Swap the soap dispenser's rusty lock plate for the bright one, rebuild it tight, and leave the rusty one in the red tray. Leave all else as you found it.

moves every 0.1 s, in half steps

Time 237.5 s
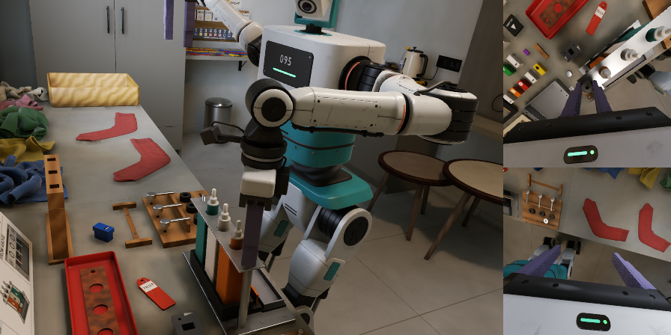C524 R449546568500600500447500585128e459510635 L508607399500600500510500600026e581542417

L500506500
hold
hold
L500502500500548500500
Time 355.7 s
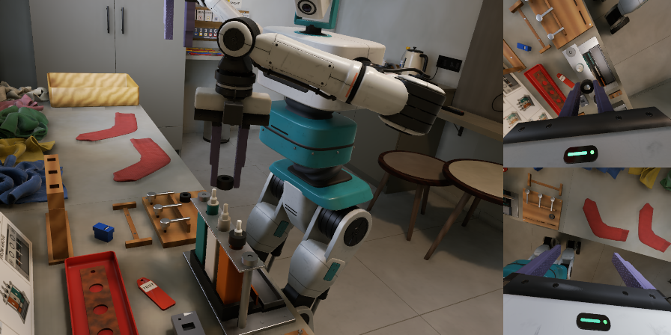C524 R449545568500600500447500585128e459510635 L495589429500600501599500517031e567539418

L510530473500394500500
L506538487500394500500
L501542496500398500500
L498540500500430500500e506506499
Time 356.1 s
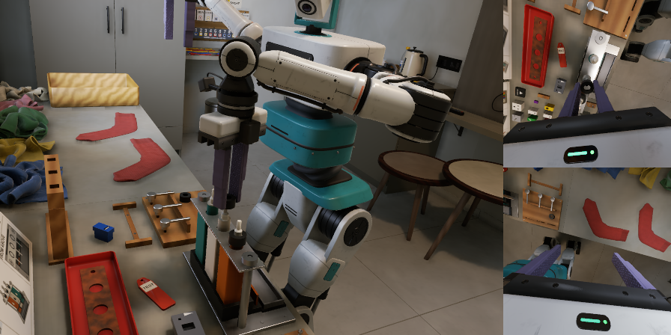C524 R449545568500600500447500585128e459510635 L496597425500600500556500583031e569542418

L500536500500466500500
L500520500500486500500
hold
hold
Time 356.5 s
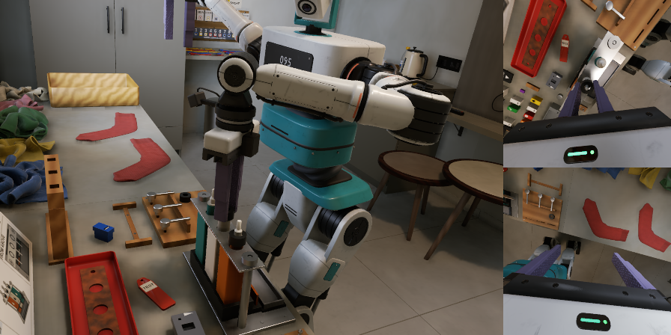C524 R449545568500600500447500585128e459509635 L496602425500600500541500591031e570543417

hold
L498500500
L498504500
L498506500
L500504500500508500500
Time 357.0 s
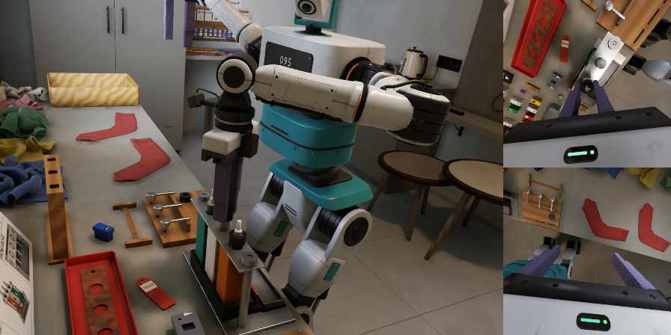C524 R449546568500600500447500585128e459509635 L495603425500600500542500591031e570543418

L500504500500550500500
L500504500500594500500
L502502500500612500500
L502502502500616500500
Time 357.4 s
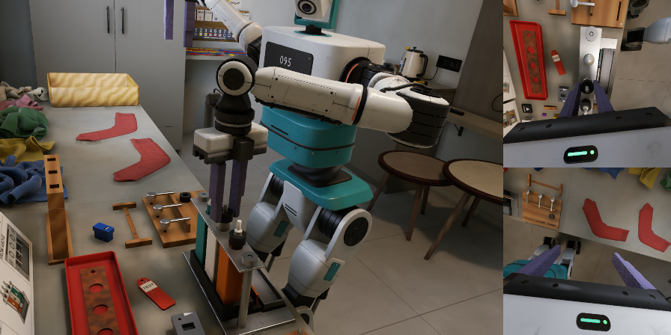C524 R449545568500600500447500585128e459509635 L495604425500600500579500561031e570544417

L500502502500616500500
L500502500500616500500e502496500
L500502498500616500500
L500502498500616502500
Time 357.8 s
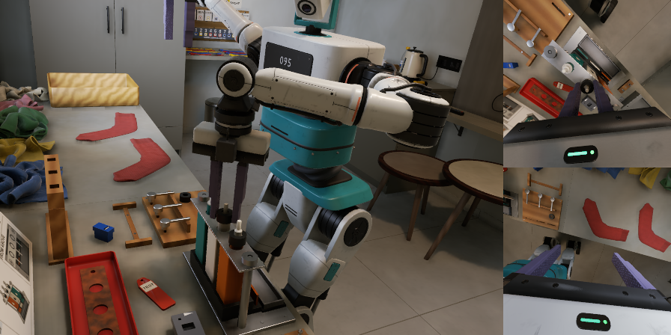C524 R449546568500600500447500585128e459510635 L496604425501600500597500477031e570544417

L502502500498616502500
L500502500498616502500
L500502500500616500500
L500502500500616500500
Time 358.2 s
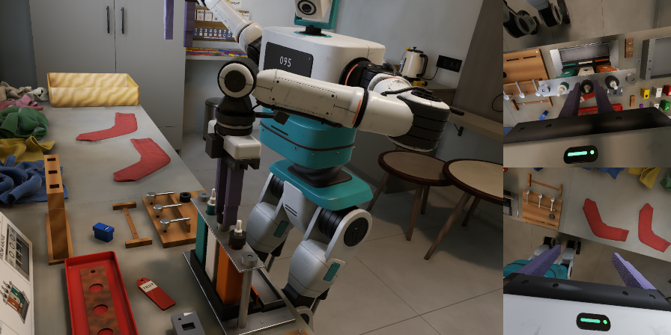C524 R449545568500600500447500585128e459510635 L496604425500600500543500410031e570546417

L500502500500616500500e500498500
L500502500500616500500
L500502498500618500500
L500502498498618500500
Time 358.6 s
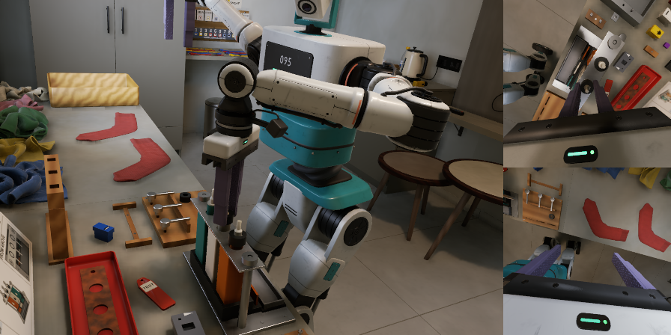C524 R449546568500600500447500585128e459509635 L496605425500600500447500415031e570546417

L500502500498616500500
L498502500498616500500e500498500
L498502498498616500500
L498502498498616500500
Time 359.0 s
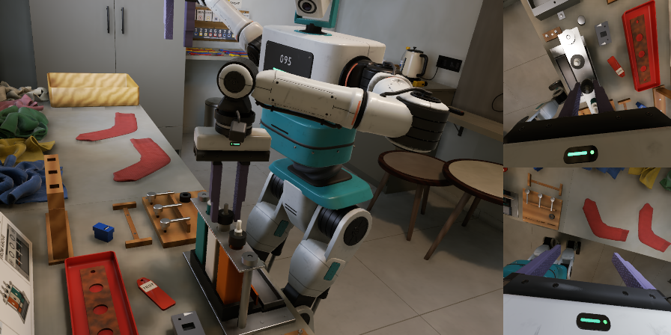C524 R449545568500600500447500585128e459509636 L496605425500600501401500488031e570546417

L498500500498616500500
L498500500498616502500
L500500500500616502500
L500500500500616500500e502496500
